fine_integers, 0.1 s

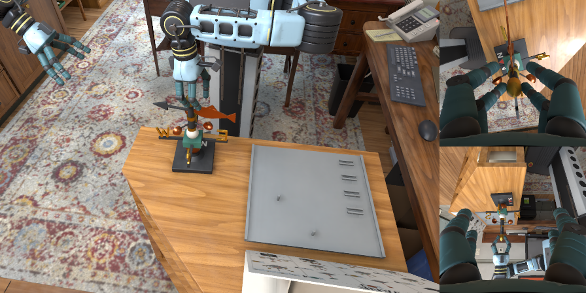R 429 -334 1068, -14 63 -76, -98 -21 0, 112, tips 19 -66 131, 19 66 131, -19 66 131, -19 -66 131. L 415 42 1039, 0 14 -99, 100 -1 0, 36, tips 19 26 131, 19 -26 131, -19 -16 132, -19 20 133. Base. Camera 1004 319 1584, -62 -22 -75, -34 94 1
42854,-33352,106788,-20263,16344,7392,11170,1856,-6587,13115,1857,6573,13120,-1857,6579,13118,-1857,-6575,13119,41502,4182,103885,-21626,-21383,-1490,3627,1890,2609,13069,1857,-2638,13075,-1857,-1595,13239,-1857,2009,13312,0,0,0

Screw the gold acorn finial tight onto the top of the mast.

42844,-33349,106783,-20264,16337,7384,11170,1856,-6583,13116,1857,6567,13123,-1857,6567,13123,-1857,-6567,13122,42171,3982,103854,-25574,-16797,-1757,3564,1890,2582,13066,1857,-2643,13075,-1857,-569,12870,-1857,921,13035,2,-1,0
